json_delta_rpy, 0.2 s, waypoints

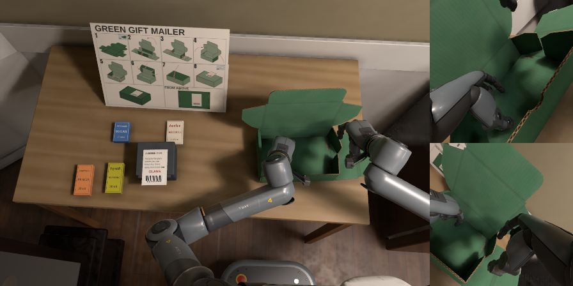R 524 -155 147, 0 2 -100, 99 17 0, 36, tips 18 6 123, 26 71 123, 6 44 75, -13 40 67. L 520 11 20, 2 -1 -100, -96 28 -3, 38, tips 16 -9 123, 27 -82 125, 6 -44 75, -13 -40 67. Base. Camera 124 204 1213, 35 2 -94, 3 -100 -2

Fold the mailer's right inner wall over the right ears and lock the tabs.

{"right": {"position": {"x": 1.2, "y": -2.8, "z": 7.9}, "rotation": {"roll": 1.0, "pitch": -0.6, "yaw": 11.5}, "grip": 0.38, "thumb": {"thumb_x": 0.0, "thumb_y": -0.9, "thumb_z": 0.2}, "index": {"index_x": -0.3, "index_y": 0.1, "index_z": -0.1}, "middle": {"middle_x": 0.0, "middle_y": 0.0, "middle_z": 0.1}, "ring": {"ring_x": 0.0, "ring_y": 0.1, "ring_z": 0.0}}, "left": {"position": {"x": -0.7, "y": 1.6, "z": -15.9}, "rotation": {"roll": 0.1, "pitch": 0.4, "yaw": 0.1}, "grip": 0.38, "thumb": {"thumb_x": 1.0, "thumb_y": -2.0, "thumb_z": 0.0}, "index": {"index_x": -0.2, "index_y": -0.1, "index_z": 0.0}, "middle": {"middle_x": 0.0, "middle_y": 0.0, "middle_z": -0.1}, "ring": {"ring_x": 0.0, "ring_y": -0.7, "ring_z": 0.8}}}
